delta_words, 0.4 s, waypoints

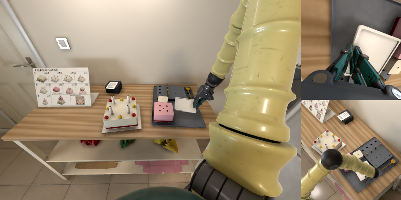R 327 539 631, -27 96 6, -94 -27 20, 6. Base. Head -37 38. Camera 615, 0 62 78, 100 0 0

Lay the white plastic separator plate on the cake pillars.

R left 5 up 35 near 1 tipaway 0 close 6 B500500500 E501500
